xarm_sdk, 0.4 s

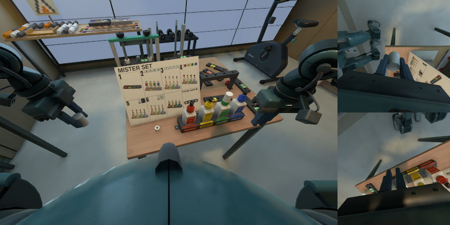R 332 -298 231, 1 0 -100, 0 100 0, 12. L 338 297 234, 2 -21 -98, 100 2 1, 30. Base. Head 0 50. Camera 106 0 548, 64 0 -77, 0 -100 0
right.set_servo_cartesian([332.0, -298.4, 230.9, 179.8, 0.5, 179.9])
right.set_gripper_position(94)
left.set_servo_cartesian([338.0, 296.7, 233.8, 179.2, 11.9, 90.9])
left.set_gripper_position(233)
base.move(0.0, 0.0, 0.0)
head.move(0.0, 50.0)

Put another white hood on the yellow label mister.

right.set_servo_cartesian([332.3, -298.4, 230.6, 179.8, 0.5, 179.9])
left.set_servo_cartesian([338.3, 296.6, 233.7, 179.3, 11.8, 90.9])
left.set_gripper_position(202)
base.move(20.2, -48.5, 5.9)
